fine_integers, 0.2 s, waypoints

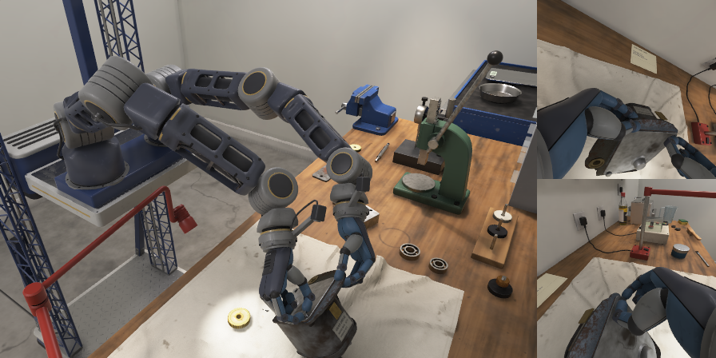R 910 -264 148, 70 1 -71, -8 -99 -9, 1, tips 15 29 90, 15 48 92, 5 37 60, -8 34 53. L 926 -160 155, -6 -96 -28, -74 -14 66, 0, tips 14 -34 104, 18 -45 105, 5 -46 105, -10 -46 102. Camera 1123 -674 704, -48 70 -54, 83 56 -1
91040,-26394,14776,-28520,1735,-11734,55,1452,2928,8990,1529,4788,9162,537,3698,6004,-824,3394,5323,92577,-16028,15504,17062,-7982,5192,0,1352,-3425,10423,1812,-4545,10453,468,-4554,10475,-960,-4638,10182

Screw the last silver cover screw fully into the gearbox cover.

91091,-26368,14747,-23156,12147,-9475,0,1546,3690,8604,1734,3972,8764,538,3699,5573,-824,3394,5131,92458,-16337,14885,17225,-7958,5102,0,1749,-7296,7831,1619,-2797,9539,424,-3435,9857,-936,-4301,10047
